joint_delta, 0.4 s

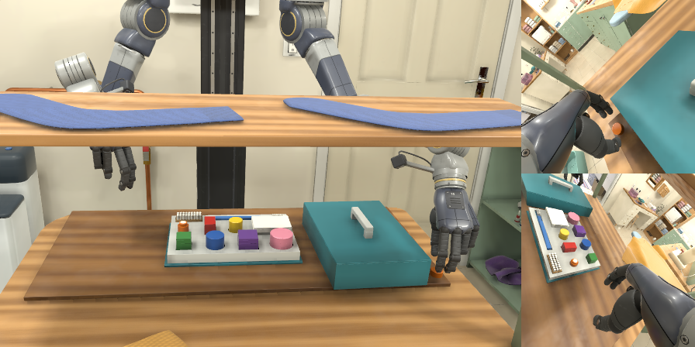R joints 56 30 -46 104 47 -91 -31, 472 -243 152, 1 0 -100, 80 61 1, 59, tips 15 10 125, 24 83 126, 6 84 126, -10 41 66, -21 39 59. L joints 31 50 -13 40 32 -59 -39, 656 402 48, 0 0 -100, -99 17 0, 45, tips 15 -17 124, 23 -77 126, 6 -78 125, -10 -40 67, -22 -39 59. Torso joints 689. Base. Camera 1468 -67 541, -93 12 -35, 11 99 4

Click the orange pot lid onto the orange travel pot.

R584510527479538467426501t500500500i500500500m500500500r500500500l500500500 L500501500499500500500501t500500500i500500500m500500500r500500500l501499500 B500500500
